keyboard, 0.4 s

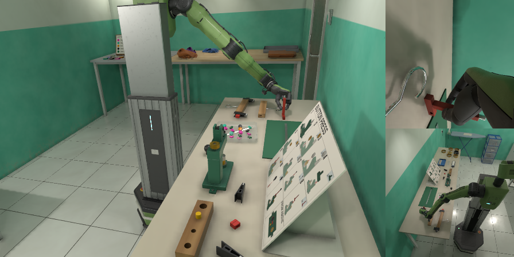R 462 523 1381, -18 56 -81, 98 0 -21, 2, tips 15 33 124, 16 57 125, 7 43 70, -10 40 62. Base. Camera 574, -2 41 91, 100 6 0

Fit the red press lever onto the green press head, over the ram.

> r8 k1 l1 x2 middle 0 0 -3 ring 0 1 -2
